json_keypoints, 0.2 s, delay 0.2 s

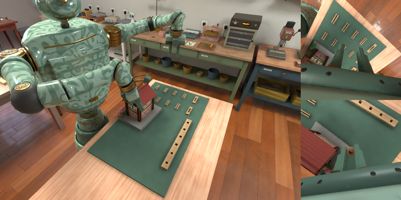R 479 72 210, 20 31 -93, 85 -53 1, 16. L 337 479 279, -1 1 -100, 77 64 0, 30. Base. Camera 894 -297 710, -53 55 -64, 72 70 1
{"right": {"points": [454.2, 34.1, 321.2, 463.1, 81.2, 209.7, 494.0, 61.8, 209.9]}, "left": {"points": [338.3, 478.2, 398.5, 356.8, 495.4, 278.6, 318.1, 463.1, 278.5]}, "base": [0.0, 0.0, 0.000]}

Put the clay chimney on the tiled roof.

{"right": {"points": [396.1, 101.2, 360.5, 407.2, 145.3, 249.1, 425.1, 136.4, 249.1]}, "left": {"points": [338.1, 478.1, 398.7, 356.7, 495.3, 278.8, 318.1, 463.0, 278.7]}}
